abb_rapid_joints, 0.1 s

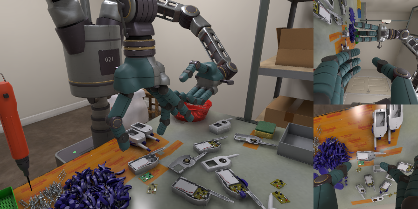R joints 8 60 -14 78 -12 38 -84, 773 -364 118, 0 0 -100, 19 98 0, 106, tips 0 -69 232, 37 164 207, 0 66 234, -37 164 207. L joints 35 93 35 59 20 72 49, 721 -58 187, -12 -99 -4, 0 -4 100, 42, tips 0 39 232, 37 -32 234, 0 -32 234, -37 -32 234. Torso joints 221. Camera 1157 -752 415, -61 71 -35, 77 64 -2
T_ROB_R: MoveAbsJ [7.5,60.1,-13.8,78.0,-12.3,37.8,-83.8], vmax, fine, tool0;
T_ROB_R: g_MoveTo 106.0;
T_ROB_R: Set_thumb [0.0,-68.6,231.7];
T_ROB_R: Set_index [36.8,164.0,206.6];
T_ROB_R: Set_middle [0.0,65.7,234.4];
T_ROB_R: Set_ring [-36.8,164.0,206.6];
T_ROB_L: MoveAbsJ [34.9,92.8,35.2,58.8,19.8,72.0,49.2], vmax, fine, tool0;
T_ROB_L: g_MoveTo 42.2;
T_ROB_L: Set_thumb [0.0,38.6,231.6];
T_ROB_L: Set_index [36.8,-31.9,234.1];
T_ROB_L: Set_middle [0.0,-31.9,234.1];
T_ROB_L: Set_ring [-36.8,-31.9,234.1];
Set_torso [221.3];

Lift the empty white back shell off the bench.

T_ROB_R: MoveAbsJ [7.8,61.2,-13.7,77.5,-12.4,37.3,-83.7], vmax, fine, tool0;
T_ROB_R: g_MoveTo 106.1;
T_ROB_R: Set_thumb [0.0,-68.4,231.7];
T_ROB_R: Set_index [36.9,164.8,206.8];
T_ROB_R: Set_middle [0.0,66.3,234.4];
T_ROB_R: Set_ring [-36.9,164.8,206.7];
T_ROB_L: MoveAbsJ [34.5,96.5,35.6,54.2,20.1,75.2,48.0], vmax, fine, tool0;
T_ROB_L: g_MoveTo 39.0;
T_ROB_L: Set_thumb [0.0,35.6,230.6];
T_ROB_L: Set_index [36.9,-30.9,234.1];
T_ROB_L: Set_middle [0.0,-30.9,234.1];
T_ROB_L: Set_ring [-36.9,-30.9,234.1];
